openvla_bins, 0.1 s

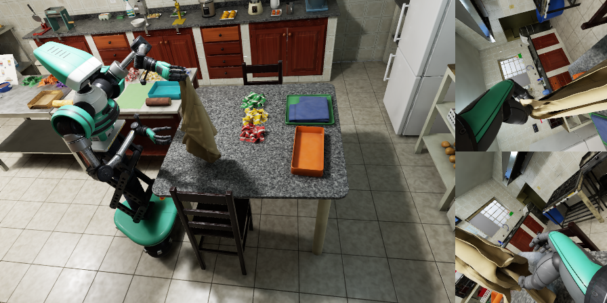R -335 -106 1689, 99 -14 7, 14 67 -73, 69, tips 15 5 124, 21 89 125, 4 89 125, -13 89 121, -27 88 110. L -220 -372 1465, 87 -1 48, -40 -58 71, 0, tips 10 -53 118, 20 -55 125, 2 -63 128, -13 -51 122, -28 -52 109. Base. Camera 2109, -13 -73 -68

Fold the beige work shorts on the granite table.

128 128 128 128 128 128 184 128 128 128 128 128 128 128 128 128 128 128 128 128 128 128 128 128 128 128 128 128 0 128 128 128 128 128 128 128 128 128 128 128 128 128 128 128 128 128 128
